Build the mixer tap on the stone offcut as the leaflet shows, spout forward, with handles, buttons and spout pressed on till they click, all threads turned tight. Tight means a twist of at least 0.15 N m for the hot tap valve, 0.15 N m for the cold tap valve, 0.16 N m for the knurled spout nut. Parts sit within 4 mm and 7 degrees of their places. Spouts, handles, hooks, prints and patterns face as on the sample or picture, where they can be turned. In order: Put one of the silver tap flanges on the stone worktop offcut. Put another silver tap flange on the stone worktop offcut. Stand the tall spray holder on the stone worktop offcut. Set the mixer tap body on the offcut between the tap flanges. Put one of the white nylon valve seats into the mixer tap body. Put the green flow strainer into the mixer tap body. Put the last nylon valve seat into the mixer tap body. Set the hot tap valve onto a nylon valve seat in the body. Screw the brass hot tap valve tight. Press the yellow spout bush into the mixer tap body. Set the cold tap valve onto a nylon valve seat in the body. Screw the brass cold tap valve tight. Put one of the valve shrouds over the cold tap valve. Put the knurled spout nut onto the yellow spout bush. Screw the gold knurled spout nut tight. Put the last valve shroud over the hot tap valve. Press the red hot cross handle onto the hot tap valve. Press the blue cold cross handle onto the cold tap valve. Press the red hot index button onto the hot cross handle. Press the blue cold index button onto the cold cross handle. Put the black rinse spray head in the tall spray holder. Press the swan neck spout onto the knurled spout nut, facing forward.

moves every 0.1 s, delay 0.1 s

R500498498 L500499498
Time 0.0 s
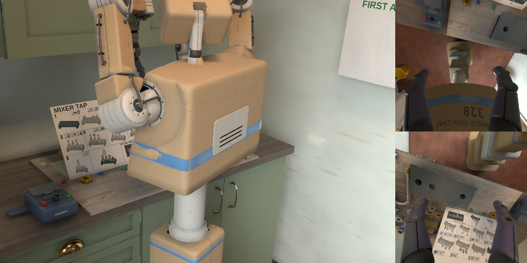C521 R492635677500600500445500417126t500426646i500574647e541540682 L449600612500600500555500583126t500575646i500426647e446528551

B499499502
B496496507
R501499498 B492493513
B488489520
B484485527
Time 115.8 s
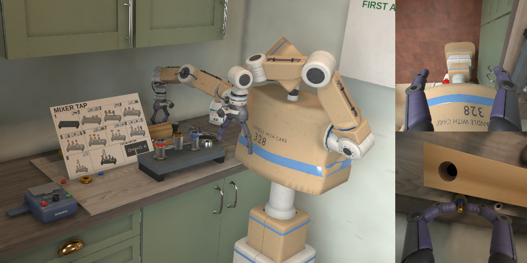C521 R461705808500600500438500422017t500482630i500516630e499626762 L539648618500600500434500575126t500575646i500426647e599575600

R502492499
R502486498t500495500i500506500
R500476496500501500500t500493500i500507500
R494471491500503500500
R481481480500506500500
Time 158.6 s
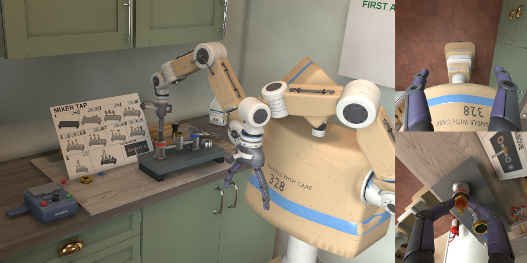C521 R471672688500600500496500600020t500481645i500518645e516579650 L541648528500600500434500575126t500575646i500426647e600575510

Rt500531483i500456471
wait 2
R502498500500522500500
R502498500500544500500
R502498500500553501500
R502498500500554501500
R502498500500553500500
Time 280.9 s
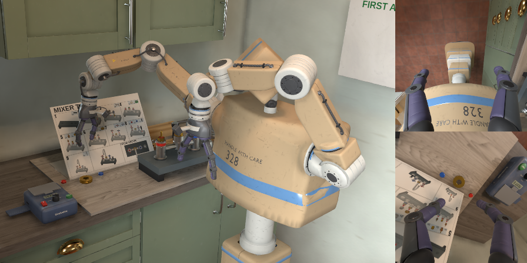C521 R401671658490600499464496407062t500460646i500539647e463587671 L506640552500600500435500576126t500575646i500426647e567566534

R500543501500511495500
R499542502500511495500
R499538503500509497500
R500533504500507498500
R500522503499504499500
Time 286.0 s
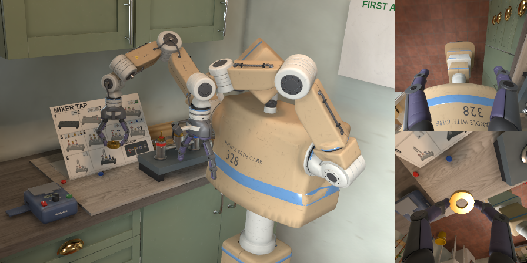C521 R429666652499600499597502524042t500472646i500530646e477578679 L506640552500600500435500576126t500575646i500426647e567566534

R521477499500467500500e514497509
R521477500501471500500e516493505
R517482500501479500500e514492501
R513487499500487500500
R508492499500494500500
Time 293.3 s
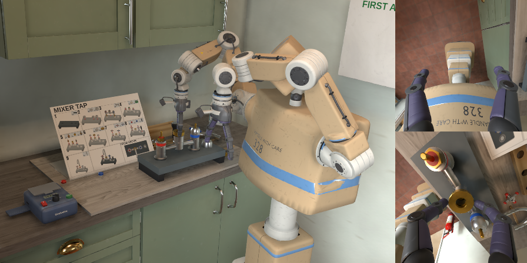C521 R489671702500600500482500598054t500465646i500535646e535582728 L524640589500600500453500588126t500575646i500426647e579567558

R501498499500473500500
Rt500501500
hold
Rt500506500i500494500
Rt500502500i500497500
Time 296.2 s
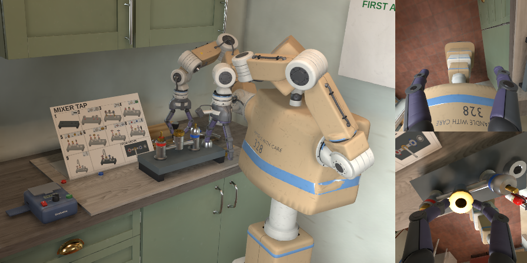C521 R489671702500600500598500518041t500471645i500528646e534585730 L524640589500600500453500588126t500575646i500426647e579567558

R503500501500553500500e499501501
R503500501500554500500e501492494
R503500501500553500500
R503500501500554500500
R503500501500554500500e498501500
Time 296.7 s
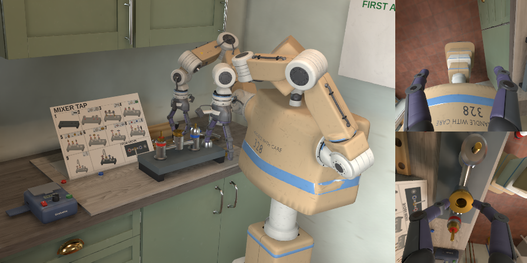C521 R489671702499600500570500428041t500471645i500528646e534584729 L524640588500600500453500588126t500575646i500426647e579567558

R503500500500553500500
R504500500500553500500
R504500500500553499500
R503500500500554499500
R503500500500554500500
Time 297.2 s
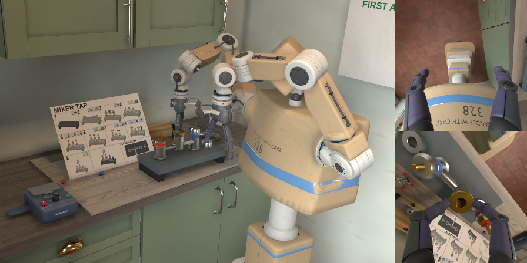C521 R489671702500600500478500402041t500471645i500529646e534585730 L524640589500600500453500588126t500575646i500426647e579567558

R504500500500553500500e500500500
R504500500499552500500e501493495
R503500499499554500500e500494496
R503500499500553500500
R503500499500554500500
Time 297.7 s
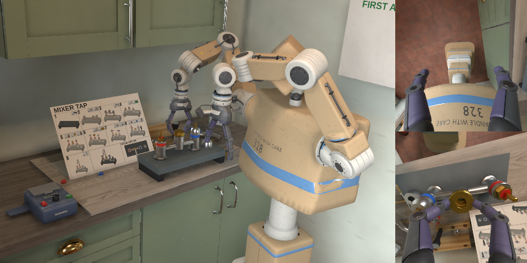C521 R489671702499600500407499464041t500471645i500529646e534583729 L524640589500600500453500588126t500575646i500426647e579566558

R503500499500550500500t500517495i500473491
R502500499499531500500t500506499i500490498
Rt500499500i500501500
R502500499500502500500t500497500i500503500
R502500499t500495500i500504500
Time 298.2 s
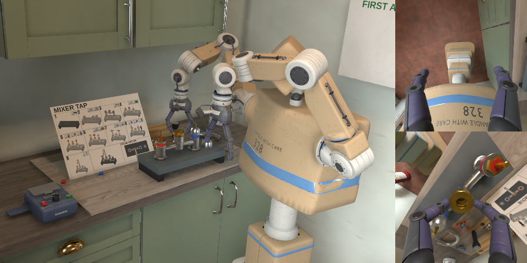C521 R489671702499600500402499521044t500470645i500531646e534585730 L524640589500600500453500588126t500575646i500426647e579567558

Rt500494500i500505500
Rt500495501i500505501
Rt500498501i500503501
R502498500500496500500i500501500
R502498500500478500500i500499500
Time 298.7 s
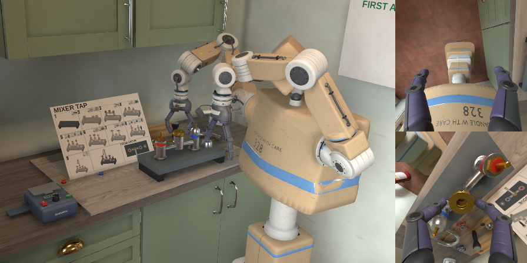C521 R489671702500600500402500520057t500463646i500537647e534585730 L524640589500600500453500588126t500575646i500426647e578567558

R502498500500459500500
R501499499500449500500
R501499499500446500500
R501498499501446500500
R502498500501448500500e501495496
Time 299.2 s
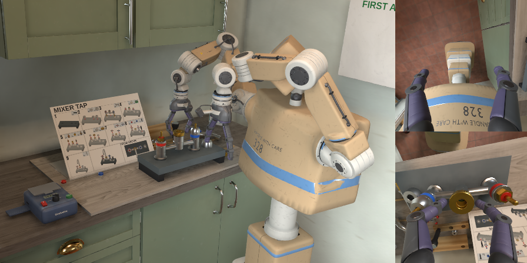C521 R489671702500600500418500443055t500464646i500536647e534584730 L524640589500600500453500588126t500575646i500426647e578567558

R502498499500446500500
R502498499500446500500
R502499500500448500500
R502499500500447500500
R501498499500447500500
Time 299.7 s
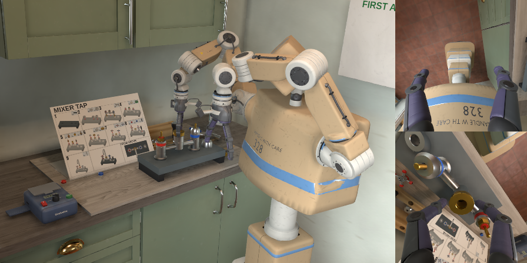C521 R489671702500600500503500400055t500464646i500536647e535582728 L524640589500600500453500588126t500575646i500426647e579567558

R501498499500446500500
R501498499500447500500e500495496
R502499500500448501500
R502499500500446501500
R502498499501447500500
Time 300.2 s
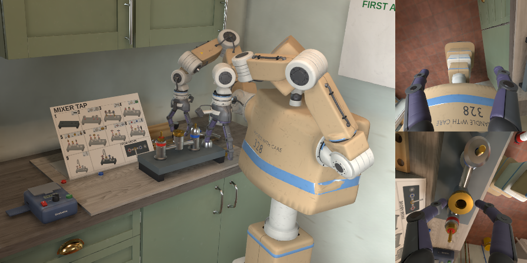C521 R489671702500600500586500449055t500464646i500536647e535581727 L524640589500600500453500588126t500575646i500426647e579567558

R502498499501447500500
R501498499500447500500e498505504
R501498500500447500500
R502499500500447500500
R502499500500448500500
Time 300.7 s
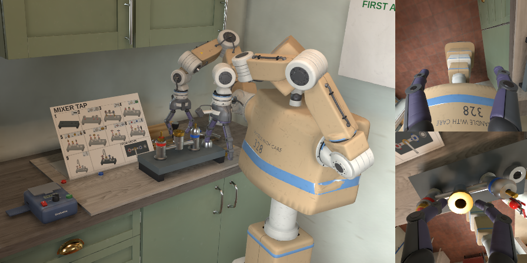C521 R489671702500600500590500544055t500464646i500536647e535581727 L524640589500600500453500588126t500575646i500426647e579567558

R502498499500446500500
R502498499500447500500
R501499499500447501500
R501499500500447501500
R502498500500447500500
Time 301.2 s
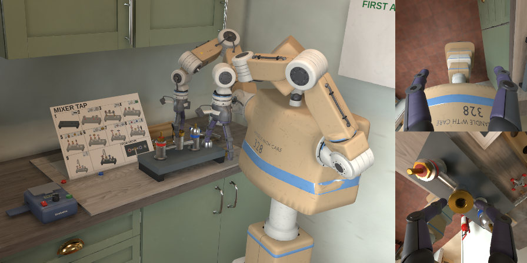C521 R489671702500600500511500599055t500464646i500536647e535580726 L524640589500600500453500588126t500575646i500426647e579567558

R502498499500448500500
R501498499500451500500
R501498500500468500500
hold
R502499499
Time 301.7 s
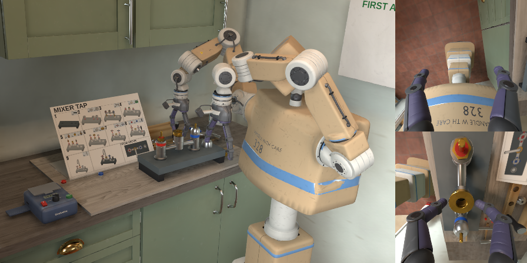C521 R489671702500600500439500579055t500464646i500536647e535579725 L524640589500600500453500588126t500575646i500426647e579567558

R502499499t500505500i500494500
Ri500490500
Rt500505500i500495500
Rt500505500i500500499
Rt500501499i500497499
Rt500509498i500483496
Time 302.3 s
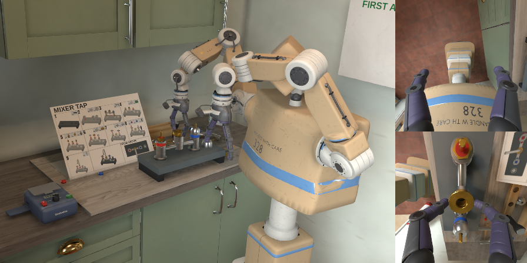C521 R489671702500600500439500579046t500469646i500532647e536579725 L524640589500600500453500588126t500575646i500426647e579567558

Rt500518495i500470491
Rt500524492i500463486
hold
Rt500524491i500464485
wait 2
R502499500500522500500
R502499500500544500500
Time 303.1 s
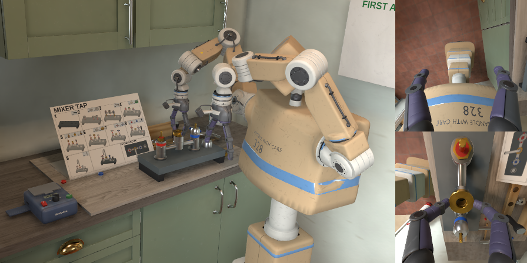C521 R489671702500600500439500579041t500471645i500529646e536579725 L524640589500600500453500588126t500575646i500426647e579567558

R502499499500552500500
R502499500500554500500
R502499500500553500500
R502499500500553500500
R502499500500553501500
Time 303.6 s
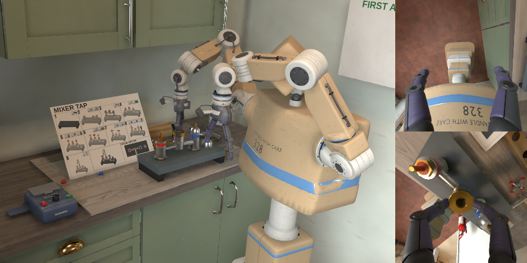C521 R489671702500600500526500597041t500471645i500529646e535580727 L524640589500600500453500588126t500575646i500426647e579567558

R502499500500554501500
R502499500499553500500
R502499500499553500500
R502499500500554500500e498501500
R502499501500554500500
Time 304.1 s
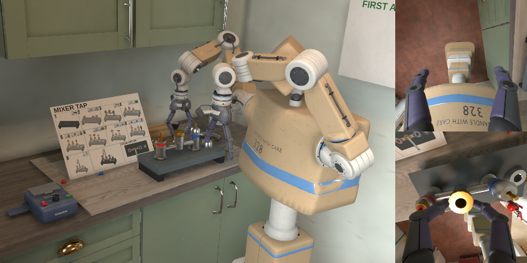C521 R489671702500600500595500532041t500470645i500528646e535583728 L524640589500600500453500588126t500575646i500426647e579567558

R502499501500553500500
R503499501500553500500
R503499501500554500500
R503499501500553500500
R503499500500554500500
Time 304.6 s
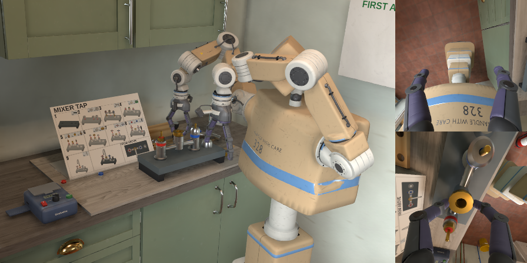C521 R489671702500600500578500438041t500470645i500528646e534584729 L524640589500600500453500588126t500575646i500426647e579567558

R503499500500553500500
R503499500500552500500
R503499500500554500500
R503499500500554499500e497500500
R503499500500552499500
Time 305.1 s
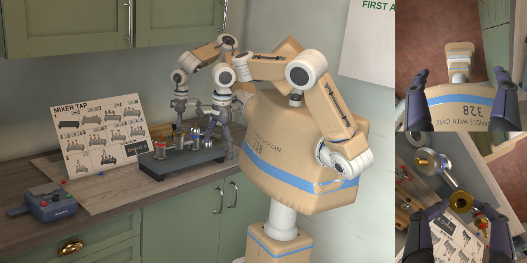C521 R489671702499600500489500401041t500471645i500529646e534586731 L524640589500600500453500588126t500575646i500426647e579567558

R503499500500554500500
R503499500500554500500e499501500
R503499500500553500500e501493495
R503499499500554500500
R503499499500554500500
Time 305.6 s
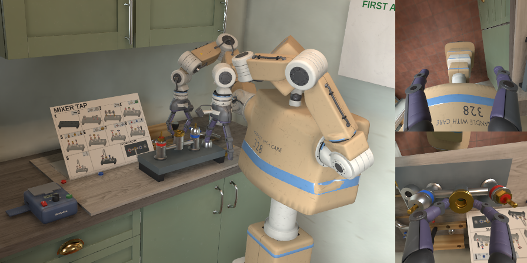C521 R489671702499600500411499454041t500471645i500529646e534585730 L524640589500600500453500588126t500575646i500426647e579567558

R503499499499550500500t500519494i500473491
R502499499500532500500t500506499i500490498
Rt500499500i500501500
R502499499t500497500i500502500
Rt500495500i500504500
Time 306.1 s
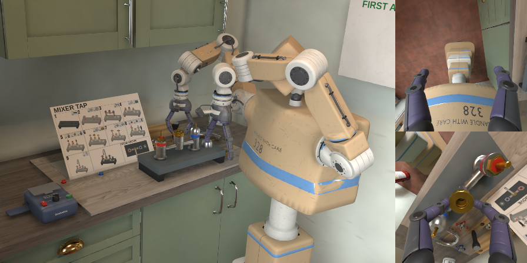C521 R489671702499600501402499520044t500470646i500531646e534585730 L524640589500600500453500588126t500575646i500426647e579567558

Rt500494500i500504500
Ri500504500
hold
R502498499500497500500i500501500
R502498499500478500500e500496498
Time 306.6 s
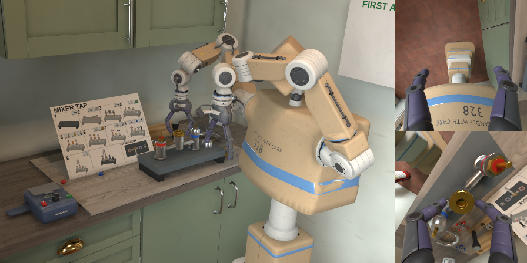C521 R489672702499600500402499520056t500463645i500536646e534585730 L524640589500600500453500588126t500575646i500426647e579567558

R501498500500458500500
R501498500500448500500
R502499499500447500500
R502499499500446500500
R501498500500447500500
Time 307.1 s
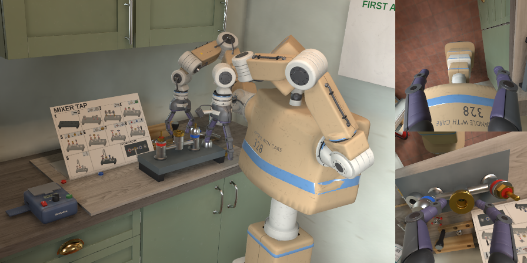C521 R489671702500600500413500451056t500463645i500536646e534584729 L524640589500600500453500588126t500575646i500426647e578567558

R501498500500447500500
R502498499500446500500
R502498499501447500500e500495495
R502499499501448500500
R502499499500447500500
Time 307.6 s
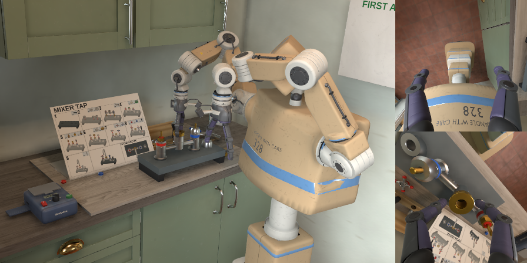C521 R489671702500600500494500400056t500463645i500536646e535582728 L524640589500600500453500588126t500575646i500426647e579567558

R501498500500447500500
R501498500500447500500
R502498500500446500500
R502498499500447500500
R502499499500446501500e500496496
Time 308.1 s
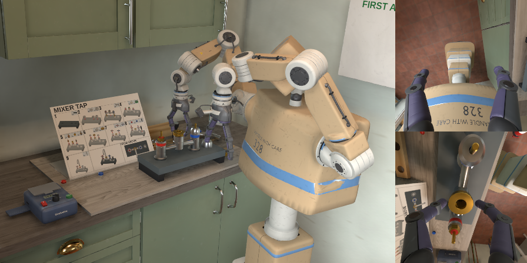C521 R489671702500600500580500441056t500463645i500536646e535581727 L524640589500600500453500588126t500575646i500426647e579567558

R501499499500446501500
R501498499500447500500e497506505
R502498500501448500500
R502499500500447500500
R502499500500448500500
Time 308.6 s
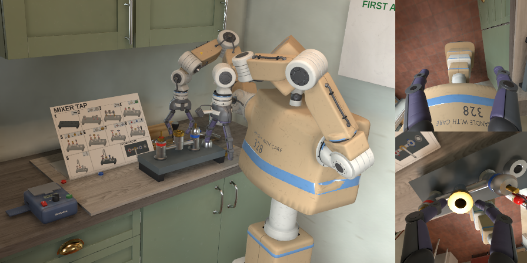C521 R489671702500600500593500537056t500463645i500536646e535581727 L524640589500600500453500588126t500575646i500426647e579567558

R502498499500447500500
R502498499500446500500
R501498499500448501500
R501498500500448501500
R502498500500448500500
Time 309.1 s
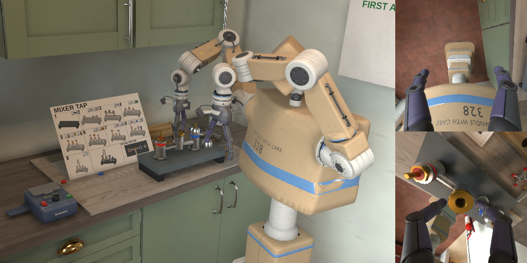C521 R489671702500600500520500598056t500463645i500536646e535580727 L524640589500600500453500588126t500575646i500426647e579567558

R502499499501446500500
R501499499501450500500
R501498500500469500500
hold
hold
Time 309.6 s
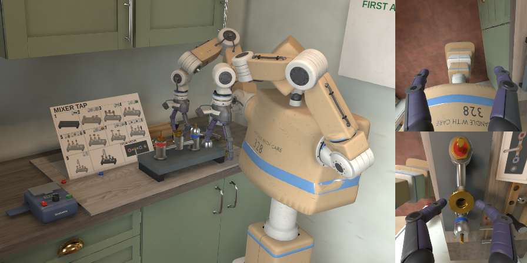C521 R489671702500600500439500579056t500463645i500536646e535579726 L524640589500600500453500588126t500575646i500426647e579567558

R502499499500500500500t500505500i500494500
Rt500502500i500497500
Rt500510499i500486498
Rt500504500i500495500
Rt500500501i500501501
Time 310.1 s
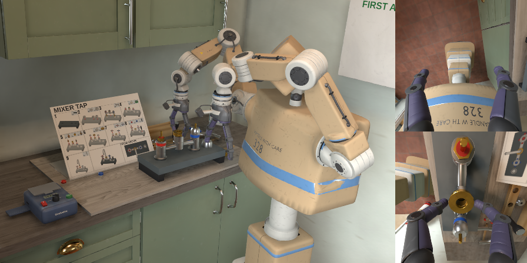C521 R489671702500600500438500578048t500468645i500532646e535579726 L524640589500600500453500588126t500575646i500426647e579567558

Rt500508499i500487497
Rt500517495i500473491
Rt500524492i500463486
Ri500465487
Rt500524492i500464487
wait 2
R502499499500522500500
R502499499499544500500
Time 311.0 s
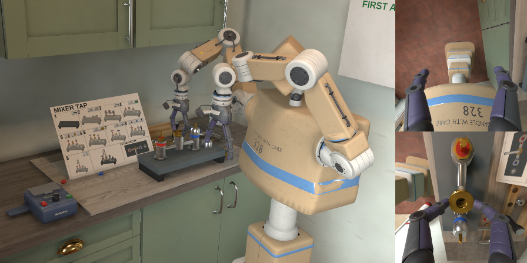C521 R489671702499600500438499579042t500470645i500529646e535579726 L524640589500600500453500588126t500575646i500426647e579567558

R502499500499553500500
R502499500500554500500
R502499500500553500500
R502499500499553500500
R502499500499553500500e499502501
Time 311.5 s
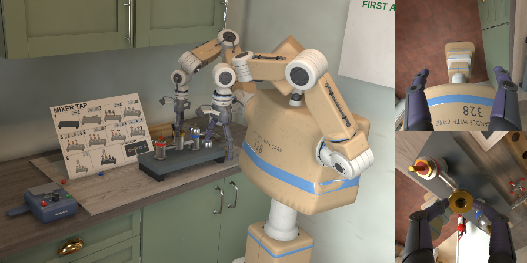C521 R489671702500600501525499597042t500470646i500529646e535581727 L524640588500600500453500588126t500575646i500426647e579567558

R502499500500553500500
R502499500500553500500
R502499500500554501500
R502499500500554501500
R502499500500554501500
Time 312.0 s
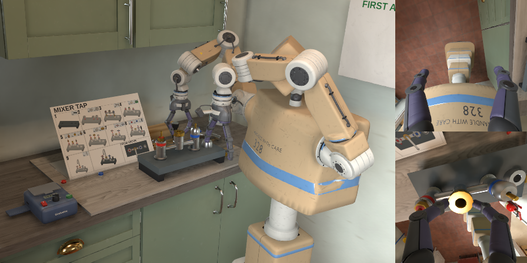C521 R489671702500600500595500532042t500470646i500528646e535582728 L524640589500600500453500588126t500575646i500426647e579567558

R502499500500554500500
R502499501500553500500
R502499501500554501500
R503499501500553501500
R503499501500554500500e498501501
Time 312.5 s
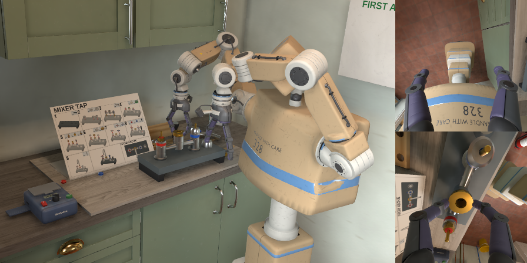C521 R489671702500600500578500438042t500470646i500528646e534584729 L524640589500600500453500588126t500575646i500426647e579567558

R503500501500555500500
R503500500500554500500
R503499500500553500500
R503499501500554500500
R503500500500553500500
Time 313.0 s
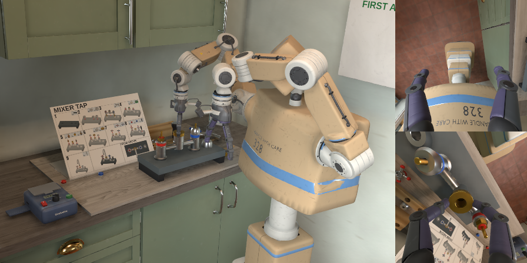C521 R489671702499600499490499400042t500470646i500529646e534585730 L524640589500600500453500588126t500575646i500426647e579567558

R503500500500554500500
R503499500500553499500
R503500500500554499500e498495495
R503500500500553500500e500490491
R503499499500554500500
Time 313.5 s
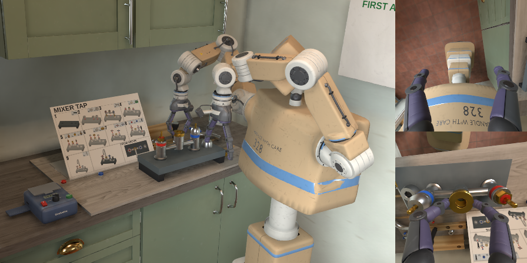C521 R489671702499600500411499454042t500470646i500529646e534585731 L524640589500600500453500588126t500575646i500426647e579567558

R503500499500550499500t500518494i500473491
R502500499500530499500t500506498i500490498
R502499499500511500500t500499500i500501500
R502499499500502500500t500497500i500503500
Rt500495500i500504500
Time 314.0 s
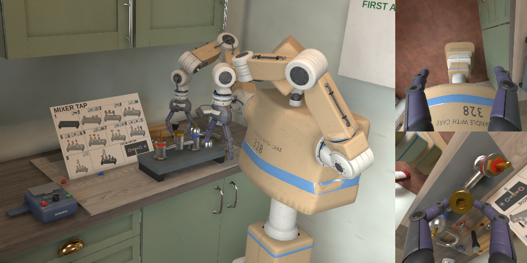C521 R489671702499600500402499520044t500469646i500530646e534584730 L524640589500600500453500588126t500575646i500426647e579567558

Rt500494500i500505500
R502499500t500496500i500504500
hold
R502498500500496500500i500501500
R501498499500478500500
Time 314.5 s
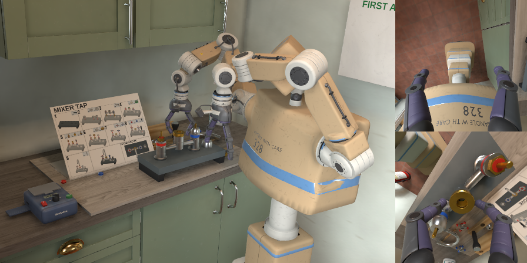C521 R489672702500600500402500520056t500463646i500536646e534585730 L524640589500600500453500588126t500575646i500426647e579567558

R501499499500459500500
R501499499501449500500
R502498500501449500500
R502498500500447500500
R502498499500447500500
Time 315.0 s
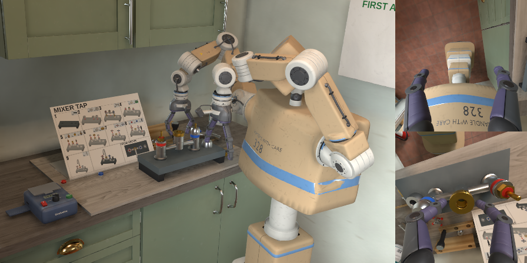C521 R489672702500600501412500452056t500463646i500536646e534584729 L524640589500600500453500588126t500575646i500426647e579567558

R501498499500448500500e500496496
R501499499500448500500
R502499500500448500500
R502498499500447500500
R502498499500448500500
